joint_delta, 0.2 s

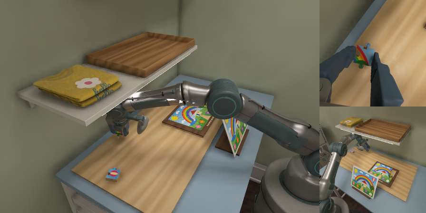R joints -35 56 48 -28 71 -78, 714 348 55, 33 -30 -89, -83 -55 -12, 44. Torso joints 18. Base. Camera 45 783 694, 60 -59 -54, -71 -70 -1

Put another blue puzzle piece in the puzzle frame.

R507456594451456718491 B500500500
